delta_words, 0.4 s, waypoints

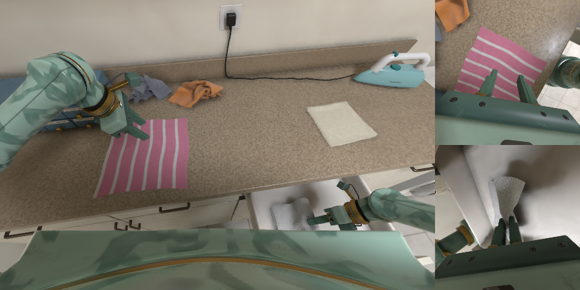R 328 644 91, -59 80 -8, 79 59 12, 8. L -215 395 301, 26 95 19, 36 9 -93, 43. Base. Head 0 58. Camera 1462, 0 85 53, 100 0 0

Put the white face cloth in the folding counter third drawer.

R right 17 down 26 away 3 close 3 L right 0 tipaway 0 B500500500
